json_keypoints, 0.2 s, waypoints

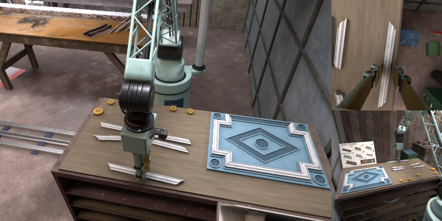R 728 -304 42, 0 0 -100, 86 -50 0, 34. Base. Camera 1277 -378 786, -74 21 -64, 26 96 1
{"arm": {"points": [728.5, -304.6, 162.2, 705.1, -290.7, 42.2, 751.9, -318.0, 42.1]}, "base": [0.0, 0.0, 0.000]}

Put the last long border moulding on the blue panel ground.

{"arm": {"points": [728.7, -304.8, 162.2, 713.6, -295.8, 42.2, 744.0, -313.5, 42.2]}, "base": [-0.1, -0.2, 0.000]}
